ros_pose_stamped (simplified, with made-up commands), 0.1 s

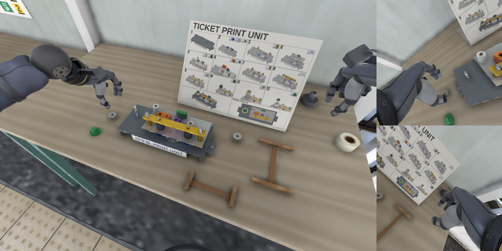R 469 -370 1052, 0 0 -100, 98 -18 0, 19, tips 15 23 125, 15 71 126, 6 43 74, -10 41 66, -21 39 60. L 596 246 961, 0 -1 -100, -97 26 0, 49, tips 15 -15 124, 24 -79 125, 7 -79 126, -10 -40 66, -21 -39 59. Base. Head 0 50. Camera 138 -11 1373, 64 1 -77, 0 -100 -1
right_pose: {position: {x: 0.4695, y: -0.3696, z: 1.0516}, orientation: {x: -0.768, y: -0.641, z: 0.000, w: 0.001}}
right_gripper: {position: 0.0188}
right_thumb: {thumb_x: 0.0148, thumb_y: 0.0234, thumb_z: 0.1247}
right_index: {index_x: 0.0147, index_y: 0.0709, index_z: 0.1260}
right_middle: {middle_x: 0.0065, middle_y: 0.0435, middle_z: 0.0741}
right_ring: {ring_x: -0.0099, ring_y: 0.0406, ring_z: 0.0657}
right_little: {little_x: -0.0210, little_y: 0.0387, little_z: 0.0600}
left_pose: {position: {x: 0.5961, y: 0.2462, z: 0.9614}, orientation: {x: 0.608, y: -0.794, z: 0.003, w: 0.000}}
left_gripper: {position: 0.0487}
left_thumb: {thumb_x: 0.0153, thumb_y: -0.0150, thumb_z: 0.1245}
left_index: {index_x: 0.0236, index_y: -0.0786, index_z: 0.1253}
left_middle: {middle_x: 0.0067, middle_y: -0.0788, middle_z: 0.1255}
left_ring: {ring_x: -0.0101, ring_y: -0.0401, ring_z: 0.0657}
left_little: {little_x: -0.0210, little_y: -0.0392, little_z: 0.0592}
base: {forward: 0.0000, left: 0.0000, turn_left: 0.000}
head: {pan: 0.000, tilt: 0.873}

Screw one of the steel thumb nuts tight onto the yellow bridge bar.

right_pose: {position: {x: 0.4696, y: -0.3696, z: 1.0520}, orientation: {x: -0.767, y: -0.641, z: 0.000, w: 0.001}}
right_gripper: {position: 0.0184}
right_thumb: {thumb_x: 0.0155, thumb_y: 0.0229, thumb_z: 0.1247}
right_index: {index_x: 0.0146, index_y: 0.0705, index_z: 0.1259}
right_middle: {middle_x: 0.0064, middle_y: 0.0437, middle_z: 0.0745}
right_ring: {ring_x: -0.0100, ring_y: 0.0415, ring_z: 0.0654}
right_little: {little_x: -0.0208, little_y: 0.0386, little_z: 0.0600}
left_pose: {position: {x: 0.6082, y: 0.2715, z: 0.9288}, orientation: {x: 0.611, y: -0.792, z: 0.001, w: -0.002}}
left_gripper: {position: 0.0488}
left_index: {index_x: 0.0235, index_y: -0.0790, index_z: 0.1251}
left_middle: {middle_x: 0.0066, middle_y: -0.0789, middle_z: 0.1255}
left_ring: {ring_x: -0.0102, ring_y: -0.0399, ring_z: 0.0657}
left_little: {little_x: -0.0214, little_y: -0.0385, little_z: 0.0588}
